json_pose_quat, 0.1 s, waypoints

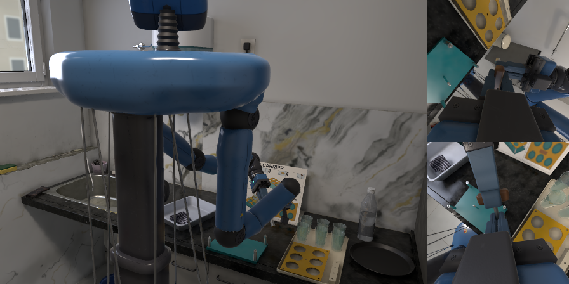R 450 -213 195, 45 45 -77, 71 -71 0, 7. L 478 -184 224, -54 -53 -65, -46 -46 76, 17. Base. Camera -802 -589 810, 86 45 -23, 47 -88 2
{"right": {"position": [0.450, -0.213, 0.195], "rotation": [0.130, -0.868, -0.360, -0.316], "gripper": 0.007}, "left": {"position": [0.478, -0.184, 0.224], "rotation": [0.385, 0.839, -0.349, -0.162], "gripper": 0.017}, "base": [0.000, 0.000, 0.000]}

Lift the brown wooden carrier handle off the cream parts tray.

{"right": {"position": [0.450, -0.214, 0.195], "rotation": [0.131, -0.869, -0.359, -0.314], "gripper": 0.000}, "left": {"rotation": [0.387, 0.839, -0.349, -0.159], "gripper": 0.000}, "base": [0.000, 0.001, 0.000]}
